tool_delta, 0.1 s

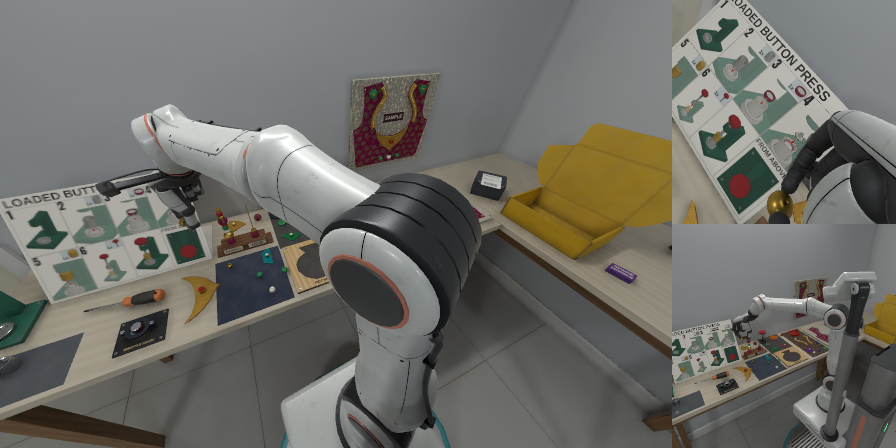R -398 392 453, -4 100 2, -75 -4 66, 12, tips 24 42 155, 25 87 157, 9 64 89, -14 61 80, -31 59 73. Base. Camera 595, 0 66 75, 100 0 0

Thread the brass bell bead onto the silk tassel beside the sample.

R450499490500499500488t502517492i503483491m500500500r500500500l501499501
